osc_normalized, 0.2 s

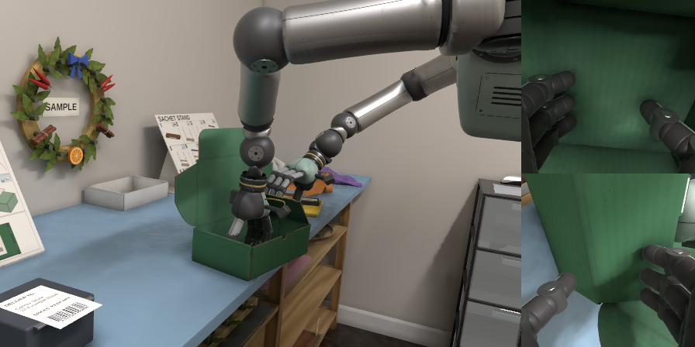R 509 -110 104, 29 72 -63, 14 62 77, 58, tips 0 -39 145, 23 39 146, 0 37 147, -23 37 146. L 522 47 22, 5 -2 -100, 18 98 -1, 59, tips 0 39 144, 23 -38 147, 0 -38 146, -23 -37 147. Base. Camera 114 974 391, 38 -91 -18, -91 -40 8

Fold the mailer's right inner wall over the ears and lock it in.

[0.000, 0.000, 0.000, 0.000, 0.000, 0.000, 0.07, 0.000, 0.000, 0.000, 0.000, 0.000, 0.000, 0.000, 0.000, 0.000, 0.000, 0.000, 0.000, 0.000, 0.000, 0.000, 0.000, 0.000, 0.000, 0.05, 0.000, 0.000, 0.000, 0.000, 0.004, -0.006, 0.000, 0.000, 0.000, 0.000, 0.000, 0.000, 0.000, 0.000, 0.000]
